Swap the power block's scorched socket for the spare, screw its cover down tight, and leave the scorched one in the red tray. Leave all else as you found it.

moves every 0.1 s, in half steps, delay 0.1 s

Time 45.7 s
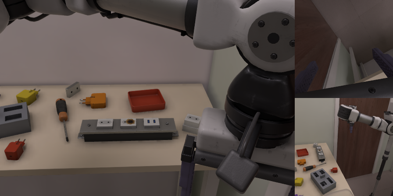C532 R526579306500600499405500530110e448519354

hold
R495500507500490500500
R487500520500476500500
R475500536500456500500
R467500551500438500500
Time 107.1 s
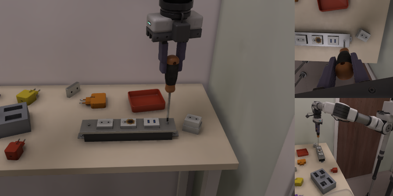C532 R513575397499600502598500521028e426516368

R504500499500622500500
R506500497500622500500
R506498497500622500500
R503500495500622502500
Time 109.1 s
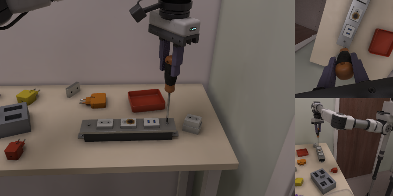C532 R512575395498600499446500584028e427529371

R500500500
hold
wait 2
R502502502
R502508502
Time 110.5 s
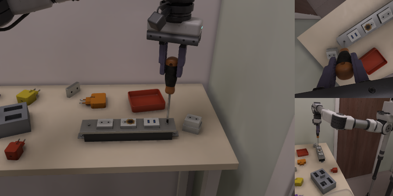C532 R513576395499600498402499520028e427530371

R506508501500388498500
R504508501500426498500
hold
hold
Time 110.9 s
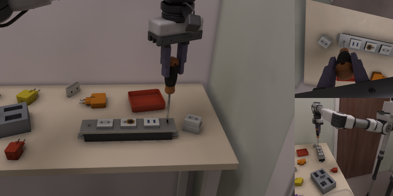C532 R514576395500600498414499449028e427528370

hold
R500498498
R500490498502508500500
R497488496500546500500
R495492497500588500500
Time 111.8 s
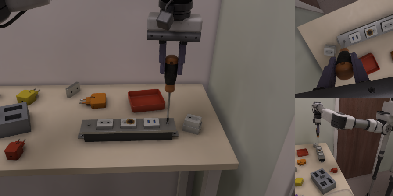C532 R513575395500600499402500518028e426529371

R496500503500618502500
R497500505500610502500
R498500502500570500500e502510502
R500500500500528500500
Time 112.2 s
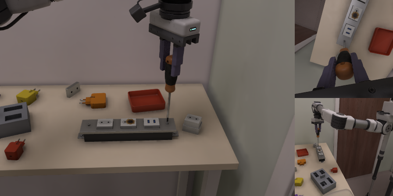C532 R512575395498600500447500585028e426530371

R500500500
hold
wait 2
R498502498
R498508498
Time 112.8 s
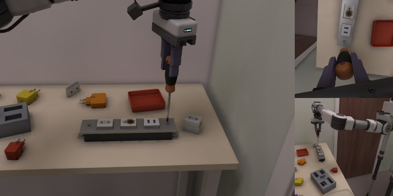C532 R512575395498600500458500591028e426531371

R500514500500492500500
R502512500500454500500
R502508498500412500500
R504508497500388500500
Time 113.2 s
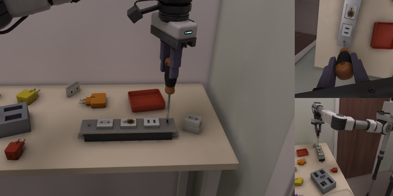C532 R512576395499600500440500580028e426531371

R504508497500382498500
R504508499500382498500
R504508499500382498500
R504508501498382500500
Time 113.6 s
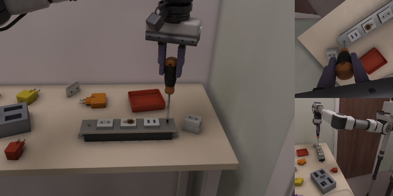C532 R513576394500600499400500510028e426529371

R504508501498382500500e500502500
R504508501500382500500
R503508504500382500500
R503508504498382500500
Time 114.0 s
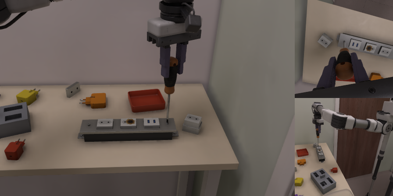C532 R514576395501600500426500433028e426528370

R501508504498382500500
R501510504500382500500
R499510504498382500500
R499510504498382500500
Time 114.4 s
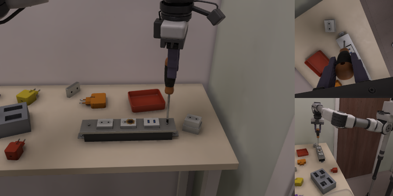C532 R514576396502600500490501401028e426526370

R497510505498382500500
R496510503500382500500
R496510503500382498500e500498500
R496510503498382498500
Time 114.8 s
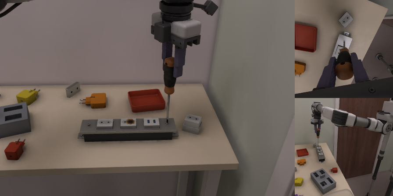C532 R514576397501600501567500425028e426524370

R494510503498382498500
R496510501498382500500
R496510499500382500500
R495510497500382500500
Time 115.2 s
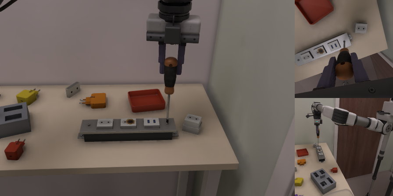C532 R513576397501600502600499499028e426522369

R495510497498382498500
R497510496498382498500
R497510496498382500500
R499510494498382500500
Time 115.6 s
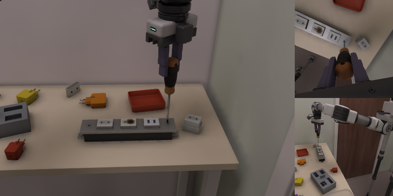C532 R512576397500600501568499574028e425518368

R499510494500390500500e502490498
R499510496500428500500
R500510498498470500500
hold
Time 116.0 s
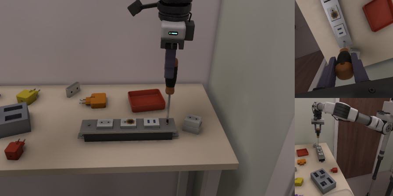C532 R512576396499600501503499600028e426515368

hold
R498488500498502500504
R488468502498506498500
R452468505499526492500
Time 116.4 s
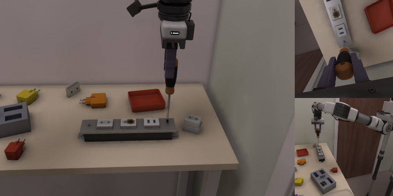C532 R512576396499600500501500600028e426515368

R411486510498546484500
R383506516495560478500
R375512515491564477500
R374514511489566477500
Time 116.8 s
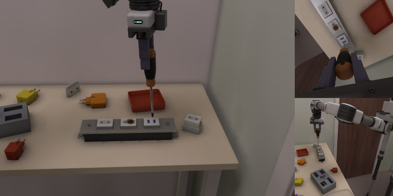C532 R493573398511599496534500594028e400519363

R372514512487566480500e403568467
R372514512483566482500
R370516512481566482500
R370516508480568485500e463528479
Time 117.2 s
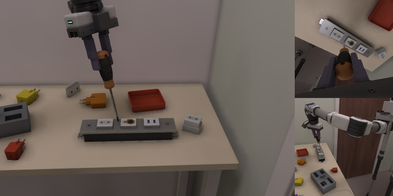C532 R470575401519596481569500573028e386530358

R376520507480564489500e477490483
R410538506485546492500e491480491
R448558505492526497500e495502497
R478562505496512501500e500522502
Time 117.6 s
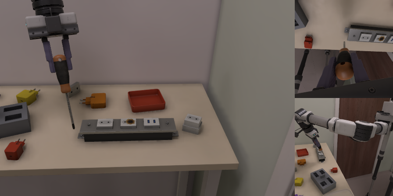C532 R446580403517591461592500538028e380531354

R491552511
R491540523506500503500
R489536536513500504500
R486542544519500507504
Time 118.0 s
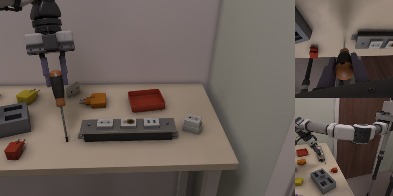C532 R442591405514590459594500533029e381535355

R484548547521500509500
R484550545523500509500
R486552542525500509500
R487554538525498509500
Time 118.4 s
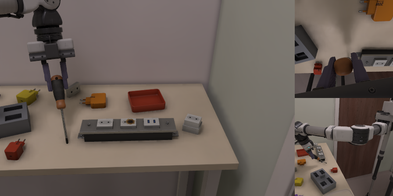C532 R439599414510595470594501533029e382537356

R489556534523498507500
R490556528521500507500
R491554523521500507500
R493550519519500507500
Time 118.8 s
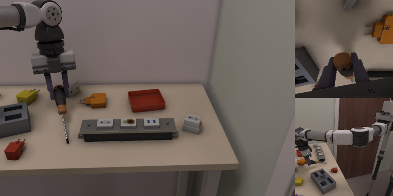C532 R437611421505599485594500534029e382540356

R496546515517500506500
R497538508515500506500
R499530506513500504500
R499516504508500503500
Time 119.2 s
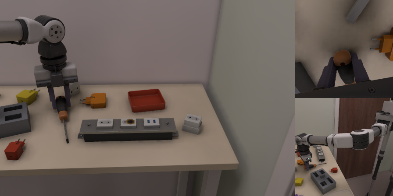C532 R436620424501600496594500534029e381543355

hold
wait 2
R500500500500500500500
hold
hold
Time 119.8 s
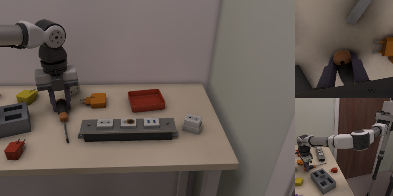C532 R436622424500600499594500534028e380543355

hold
R500500500500500500516
hold
hold
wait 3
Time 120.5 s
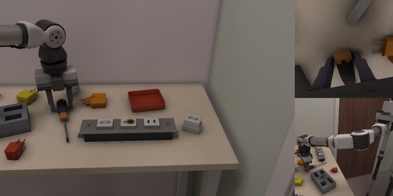C532 R436622424500600499594500534045e380543355

hold
hold
R500478500502500500500
R504454499502504500526
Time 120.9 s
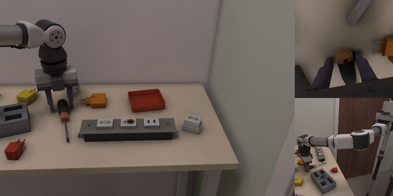C532 R436622424500600499594500534044e380543355

R519432489502522502500
R541428476500542502500
R560448467500560500500
R573478460498572500500
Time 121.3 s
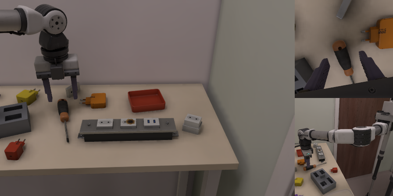C532 R440610422500600501598500519067e380536354

R579496457498580500500
R579498459498580500500
R577496459500580500500
R579496457500580500500
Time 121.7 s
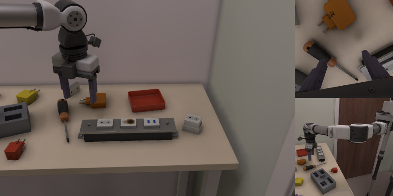C532 R457607412500600500591500459070e386535358

R579498457500580500500
R579498457500580500500
R577496459500580500500
R577498459498578500500
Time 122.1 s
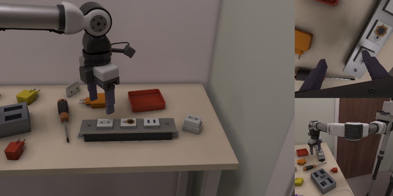C532 R471606404500600501560500420070e391534361

R571516462498572500500
R560538467500560500500e539528517
R536550481500538500500
R515548492
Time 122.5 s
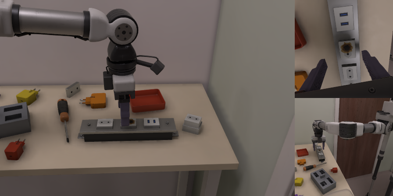C532 R486609396500600500512500401070e401537366

R502528500
hold
hold
hold
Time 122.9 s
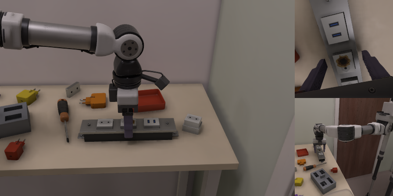C532 R488616395500600500506500400070e402540366

hold
R498498498500502500460
R498498498500502500460
R498500500500500500460
hold
R500500500500500500460
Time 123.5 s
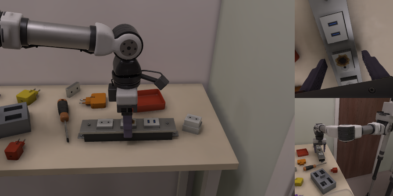C532 R487616395500600500505500400064e402540366

R500500500500500500460
R500500500500500500490
R500500500500500500490
R500500500500500500490
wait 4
R500498500
R500494500
R500490500
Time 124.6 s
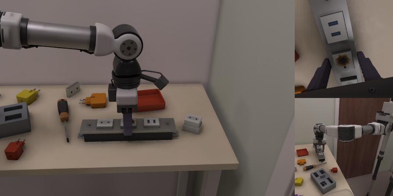C532 R487616395500600500505500400052e402540366

R500488500
R500488500
R500488500
R500490500
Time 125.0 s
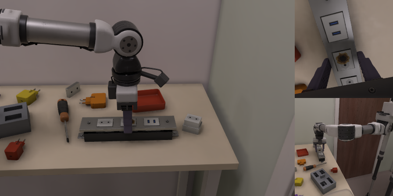C532 R487614395500600500505500400052e402539366

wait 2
R500498500
hold
R500488498
R501472492
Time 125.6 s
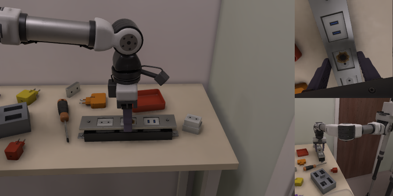C532 R487612395500600500505500400052e402538366

R502466469
R505476435
R506498412
R506518410
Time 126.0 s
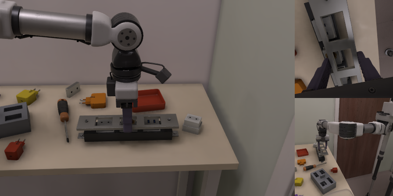C532 R488607386500600500505500400052e400536365

R503532433
R501540465
R501540490500500500500
R502538500
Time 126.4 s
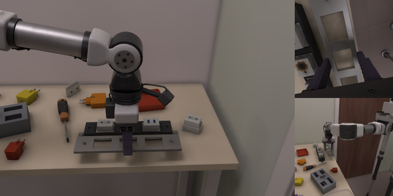C532 R488614374500600500505500400052e399537365

R500534500
R500532500
R500524500
hold
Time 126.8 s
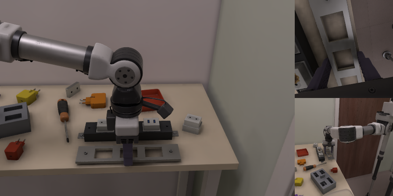C532 R488622374500600500505500400052e400542365

hold
R500502500
R500504500
R500498500
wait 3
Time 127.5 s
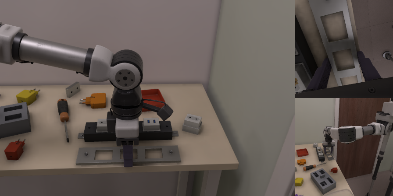C532 R488622374500600500505500400052e400542365

hold
hold
R500500500500500500516
hold
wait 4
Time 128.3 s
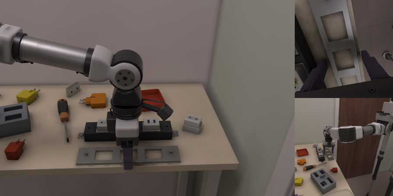C532 R488622374500600500505500400068e400542365

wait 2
R500482500
R500460500
R499432506
R499420518498500500484
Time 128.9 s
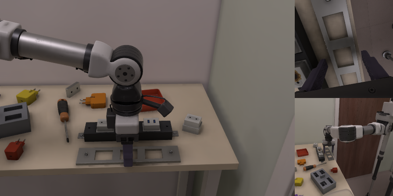C532 R488618374500600500505500400068e400540365

R497436553
R495468583
R494508590500500500500
R494534575
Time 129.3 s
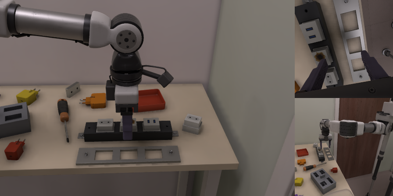C532 R488606384500600499505499400060e400534365

R498546545
R499542518
R500524502
R500508500
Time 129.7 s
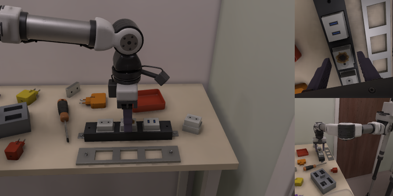C532 R487614395500600499505499400052e402538366

hold
hold
R500500500500500500460
R500500500500500500460
R500500500500500500460
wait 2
